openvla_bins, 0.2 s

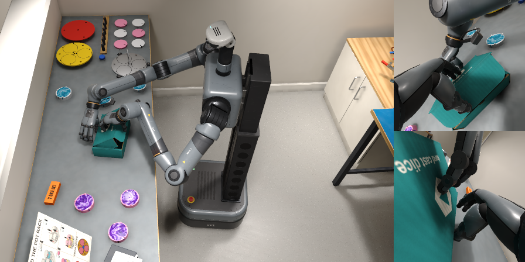R -525 19 1856, -10 78 61, -20 59 -78, 62, tips 17 7 124, 27 86 125, 6 86 124, -16 86 121. L -399 -20 1804, -5 57 82, 95 27 -13, 78, tips 16 1 123, 28 -94 125, 6 -92 125, -16 -89 121. Base. Camera 2408, 5 -62 -79

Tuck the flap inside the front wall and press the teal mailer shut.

128 127 128 128 128 128 167 128 128 128 128 128 128 128 128 128 128 128 128 125 127 129 128 128 128 159 128 128 128 128 130 128 128 130 128 128 129 128 128 128 128
